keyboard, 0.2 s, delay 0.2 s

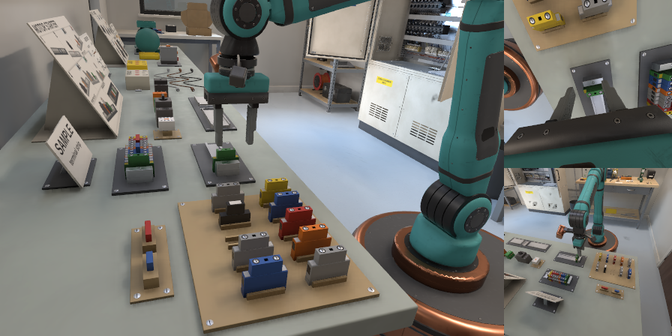R -22 229 630, 0 100 0, -96 0 -29, 50. Camera 312, 2 42 91, 100 -5 0

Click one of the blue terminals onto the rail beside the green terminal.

> d24 s37
